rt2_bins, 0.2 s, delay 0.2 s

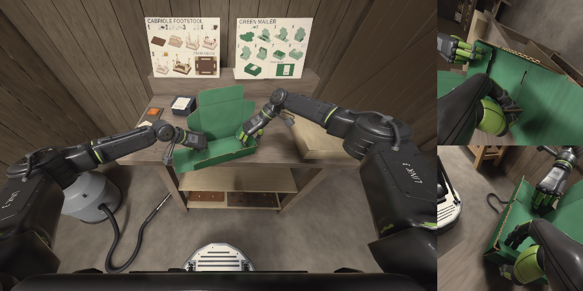R 555 -152 911, 3 -6 -100, -26 96 -7, 30, tips 16 27 123, 23 72 125, 6 73 124, -10 41 59, -22 41 54. L 540 85 879, 43 -1 -90, 4 100 0, 0, tips 13 -33 124, 22 -44 123, 5 -46 122, -10 -44 55, -22 -42 51. Base. Head 0 49. Camera 99 0 1410, 66 0 -75, 0 -100 0

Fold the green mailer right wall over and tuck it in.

0 129 128 128 128 128 128 231 128 131 127 128 126 128 128 126 128 128 129 127 129 128 127 128 128 128 128 128 128 255 128 128 128 128 128 128 128 128 128 128 128 128 128 128 128 128 128 128 128 128
